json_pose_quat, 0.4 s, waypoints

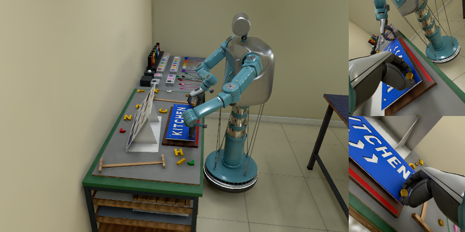R 377 83 896, 2 0 -100, 99 -10 2, 20, tips 12 28 124, 23 63 125, 6 62 124. L 450 468 897, 0 -4 -100, 18 98 -4, 20, tips 16 -30 124, 24 -64 125, 6 -65 124. Base. Camera 686 1811 1820, -8 -86 -50, -100 8 2
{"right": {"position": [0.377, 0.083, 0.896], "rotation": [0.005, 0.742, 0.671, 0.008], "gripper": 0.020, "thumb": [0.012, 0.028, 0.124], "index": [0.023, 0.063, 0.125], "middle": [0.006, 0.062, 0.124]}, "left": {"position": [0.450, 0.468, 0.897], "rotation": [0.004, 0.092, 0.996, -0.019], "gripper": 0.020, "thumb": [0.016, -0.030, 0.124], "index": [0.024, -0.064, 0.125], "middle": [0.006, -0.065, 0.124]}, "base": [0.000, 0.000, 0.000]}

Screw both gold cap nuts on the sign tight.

{"right": {"position": [0.377, 0.086, 0.897], "rotation": [0.012, 0.886, 0.463, 0.006], "gripper": 0.004, "thumb": [0.020, 0.043, 0.120], "index": [0.023, 0.058, 0.124], "middle": [0.006, 0.058, 0.122]}, "left": {"position": [0.450, 0.467, 0.898], "rotation": [-0.001, 0.099, 0.995, -0.018], "gripper": 0.005, "thumb": [0.016, -0.044, 0.120], "index": [0.023, -0.057, 0.123], "middle": [0.006, -0.060, 0.123]}}
